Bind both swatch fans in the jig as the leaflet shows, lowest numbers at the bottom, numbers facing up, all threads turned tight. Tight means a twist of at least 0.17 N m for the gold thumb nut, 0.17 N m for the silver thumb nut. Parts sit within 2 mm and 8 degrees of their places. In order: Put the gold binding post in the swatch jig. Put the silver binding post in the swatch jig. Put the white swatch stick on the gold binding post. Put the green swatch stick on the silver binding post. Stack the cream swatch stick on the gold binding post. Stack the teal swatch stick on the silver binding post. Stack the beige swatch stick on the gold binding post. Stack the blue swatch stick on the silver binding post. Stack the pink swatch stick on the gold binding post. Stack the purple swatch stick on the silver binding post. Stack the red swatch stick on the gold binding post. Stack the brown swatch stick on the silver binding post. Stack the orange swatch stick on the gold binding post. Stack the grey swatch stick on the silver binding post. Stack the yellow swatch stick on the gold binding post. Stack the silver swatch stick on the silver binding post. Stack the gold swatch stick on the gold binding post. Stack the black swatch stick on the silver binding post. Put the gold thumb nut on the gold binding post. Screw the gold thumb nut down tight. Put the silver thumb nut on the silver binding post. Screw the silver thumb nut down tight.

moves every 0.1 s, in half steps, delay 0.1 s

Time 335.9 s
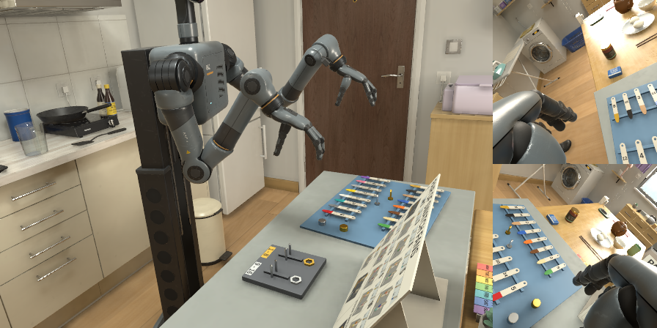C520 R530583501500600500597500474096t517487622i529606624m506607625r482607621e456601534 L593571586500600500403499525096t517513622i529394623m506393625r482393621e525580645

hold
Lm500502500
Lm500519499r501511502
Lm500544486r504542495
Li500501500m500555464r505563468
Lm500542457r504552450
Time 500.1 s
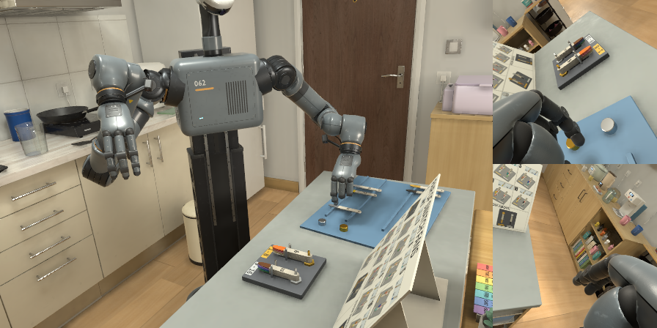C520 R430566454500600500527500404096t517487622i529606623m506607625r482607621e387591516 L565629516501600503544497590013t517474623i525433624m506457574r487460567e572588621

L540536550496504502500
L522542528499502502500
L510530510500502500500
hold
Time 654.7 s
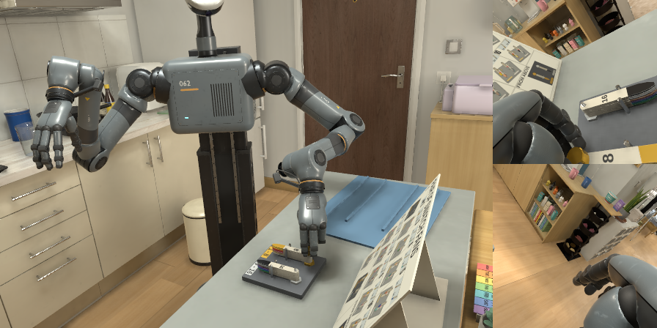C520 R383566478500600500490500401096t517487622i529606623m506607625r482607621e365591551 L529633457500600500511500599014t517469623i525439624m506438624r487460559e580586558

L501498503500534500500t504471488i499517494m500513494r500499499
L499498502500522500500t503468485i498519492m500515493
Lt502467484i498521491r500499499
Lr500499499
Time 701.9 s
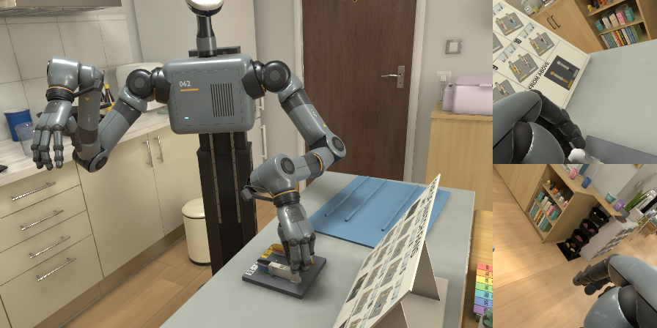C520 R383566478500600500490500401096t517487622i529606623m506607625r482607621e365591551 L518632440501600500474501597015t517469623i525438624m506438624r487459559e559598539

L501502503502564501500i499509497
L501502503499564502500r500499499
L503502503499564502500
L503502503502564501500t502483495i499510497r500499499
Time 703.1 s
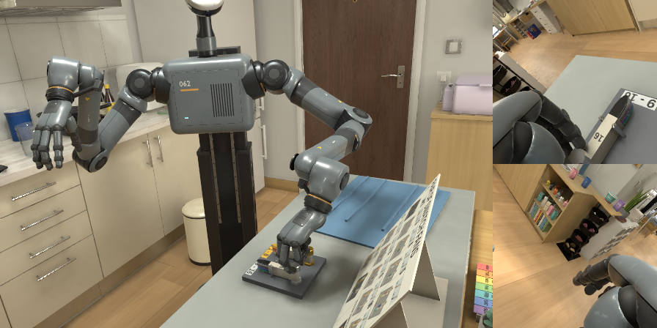C520 R383566478500600500490500401096t517487622i529606623m506607625r482607621e365591551 L519632441500600500581500558015t517469623i525438624m506438624r486457556e577577533

Lt501485496
hold
Lt501488497i499507498m500506498
Lt500496499i500502500m500502500
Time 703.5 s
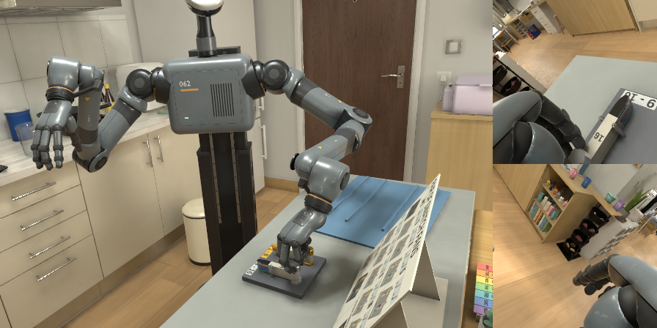C520 R383566478500600500490500401096t517487622i529606623m506607625r482607621e365591551 L519632441500600500581500558015t517470623i525438624m506438624r486457556e577577533

L502502501500492500500t500500499i500499500m500499500
L501502503500458500500t500501500i500499500m500499500
L501500503503424499500t500502500i500498500m500498500
L497498503500406500500t500502500i500498500m500498500
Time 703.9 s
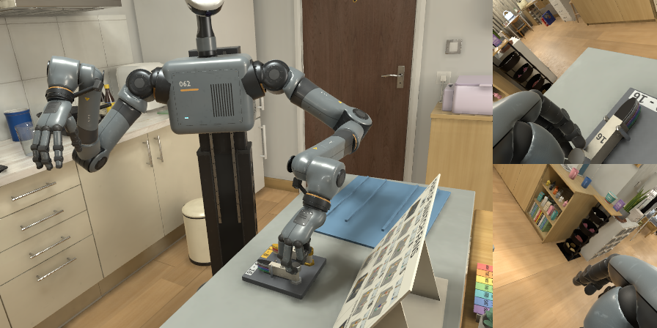C520 R383566477500600500490500401096t517487622i529606623m506607625r482607621e365591551 L519632441500600500573500568018t517471623i525437625m506436625r486457556e578578535

L496498501498402499500t500505500i501493500m500494500r500501502
L492498498497400501500r500501505
L493498496498400499500r500503506
L495500496498400499500i500499500r500502506
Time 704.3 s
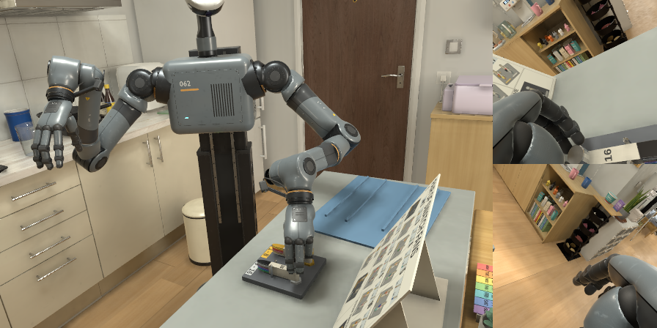C520 R383566478500600500490500401096t517487622i529606623m506607625r482607621e365591551 L518632441499600501502499600029t516476623i526430625m506430625r487459559e571590541

L497498495498400499500r500501505
L497498495499400497500r500500504
L497498497501400498500
L497498497500402500500
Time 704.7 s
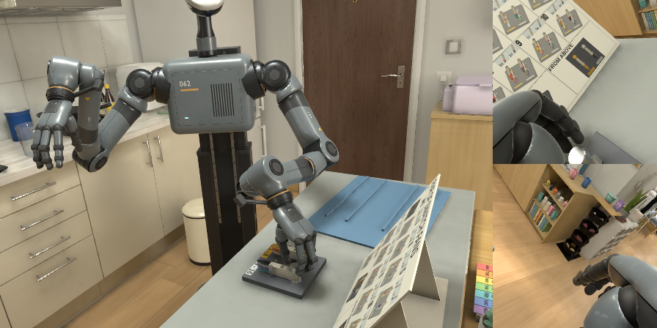C520 R383566478500600500490500401096t517487622i529606623m506607625r482607621e365591551 L518632440499600500441500581030t516477623i526430625m506429625r487460565e553600535

L499498496501408498500e413498449
L501498498501440498500
hold
hold
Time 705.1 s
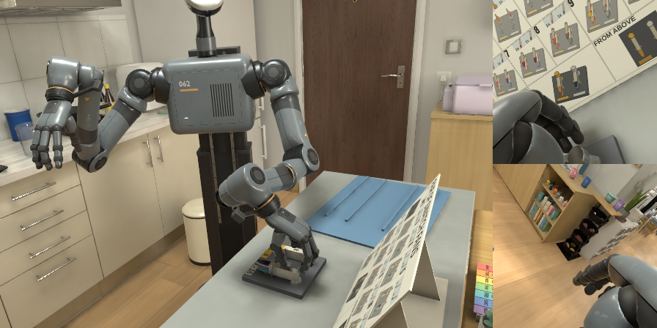C520 R383566477500600500490500401096t517487622i529606623m506607625r482607621e365591551 L518632439499600500405499531030t516477623i526430625m506429625r487460566e536601526

hold
Lt500498501i500503500m500503500
L501500498t500496501i499505500m500505500
Lt500496500i499505500m500505500
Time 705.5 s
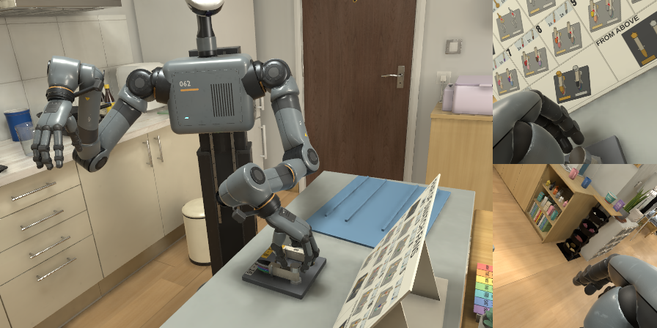C520 R383566478500600500490500401096t517487622i529606623m506607625r482607621e365591551 L518632440500600500405500531030t516477623i526430625m506430625r487460566e535601526

Lt500494500i499506500m500505500
Lt501496499i500502499m500502499
L500500500500504500500t502484496i499507498m500507497r500499499
L500502500500526500500t503474491i499512496m500512495r500500497
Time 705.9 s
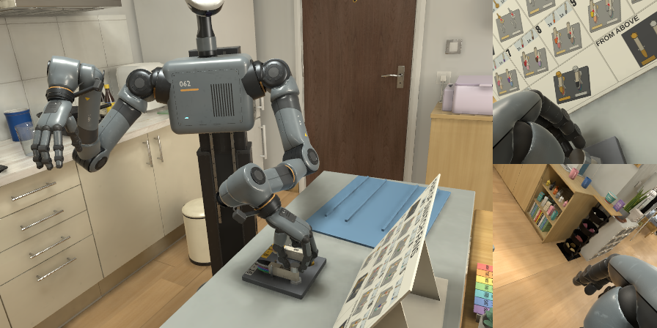C520 R383566478500600500490500401096t517487622i529606623m506607625r482607621e365591551 L518632439500600500405500531019t517471624i525436625m506436625r487460566e535601526

L500502500498550499500t503470488i499515495m500514494
L501500503498564499500t503472488r500500497
L501500504500566500500t502474490i499515495r500500497e565494533
L501502503500566500500t502476491i499514495m500513495r500500497
